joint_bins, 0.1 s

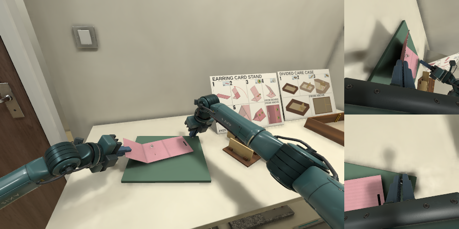R joints 77 12 -59 47 -121 75 7, 701 -119 31, 39 17 -91, 37 -93 -1, 7. L joints 47 53 -50 117 -133 47 94, 548 150 67, 72 -48 -50, 20 -56 81, 1. Torso joints 261. Base. Camera 121 -3 421, 90 -3 -44, -3 -100 0

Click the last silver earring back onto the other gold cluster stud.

129 129 128 135 128 133 134 0 128 128 128 128 128 128 128 0 128 128 128 128
